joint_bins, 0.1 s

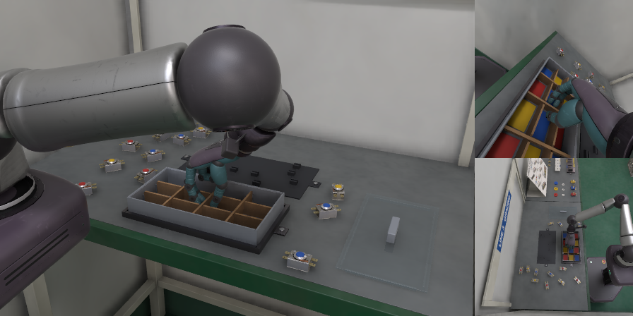R joints 86 76 68 101 -36 63 -97, 392 -163 29, 1 4 -100, 5 100 4, 15, tips 15 32 125, 24 62 126, 6 62 126, -10 41 65, -22 39 59. Torso joints 692. Camera -325 -510 501, 84 33 -43, 37 -93 0

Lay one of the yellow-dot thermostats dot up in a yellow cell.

129 126 130 128 129 129 129 39 128 128 128 128 128 128 128 128 128 128 127 128 128 128 128 128
